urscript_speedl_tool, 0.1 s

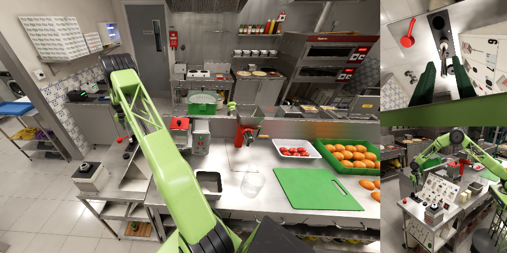R -500 699 892, 0 100 0, 100 0 -6, 32. Camera 871, 0 60 80, 100 0 0

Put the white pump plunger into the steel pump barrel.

speedl(in_tool([-0.002, 0.003, -0.004, 0.00, 0.00, 0.00]), a=5)
rq_move(254)
